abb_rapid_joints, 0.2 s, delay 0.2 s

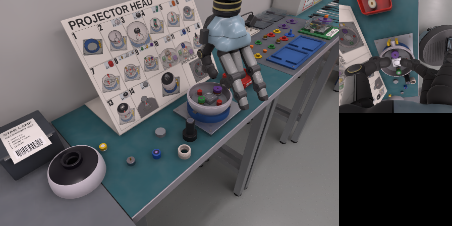R joints 80 49 55 107 -52 53 -158, 548 -412 92, 0 -1 -100, -93 36 0, 21, tips 0 -23 158, 30 124 157, 0 21 160, -30 124 157. Torso joints 478. Camera 313 73 439, 49 -57 -66, -78 -62 -4
MoveAbsJ [79.7,49.1,55.1,107.2,-51.6,52.9,-157.9], vmax, fine, tool0;
g_MoveTo 21.1;
Set_thumb [0.0,-23.5,157.9];
Set_index [30.3,124.3,157.2];
Set_middle [0.0,21.0,160.2];
Set_ring [-30.3,124.5,156.8];
Set_torso [478.4];

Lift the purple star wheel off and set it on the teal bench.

MoveAbsJ [79.1,50.0,53.9,107.2,-52.5,51.8,-157.4], vmax, fine, tool0;
g_MoveTo 21.3;
Set_thumb [0.0,-23.6,157.8];
Set_index [30.3,124.3,157.8];
Set_middle [0.0,21.1,160.1];
Set_ring [-30.3,123.9,157.4];
